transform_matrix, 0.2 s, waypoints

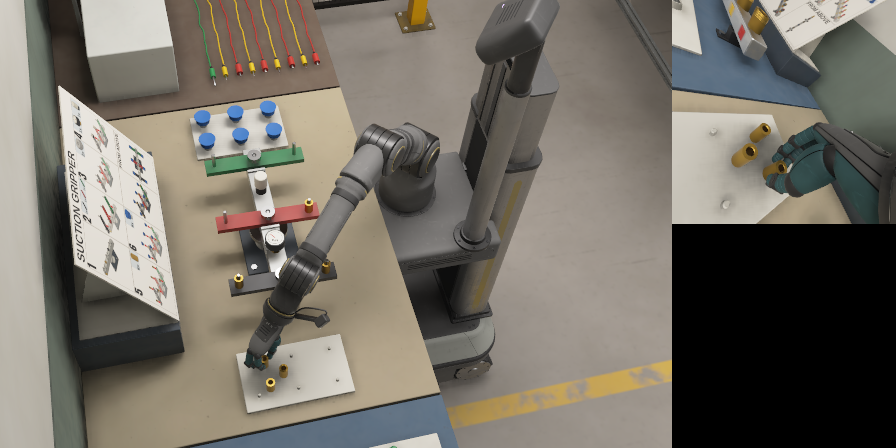R 485 420 852, 0 0 -100, 85 53 0, 13, tips 12 26 105, 20 51 106, 5 52 106. Base. Camera 602 1211 2491, -17 -54 -82, -97 23 5
matrix: -0.529 0.849 -0.002 0.485 0.849 0.529 0.000 0.420 0.001 -0.001 -1.000 0.852; gripper: 0.013; thumb: 0.012 0.026 0.105; index: 0.020 0.051 0.106; middle: 0.005 0.052 0.106
base: 0.000 0.000 0.000

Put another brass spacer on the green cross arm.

matrix: -0.530 0.848 -0.003 0.486 0.848 0.530 0.000 0.419 0.001 -0.003 -1.000 0.852; gripper: 0.000; thumb: 0.013 0.030 0.103; index: 0.020 0.048 0.106; middle: 0.005 0.051 0.105
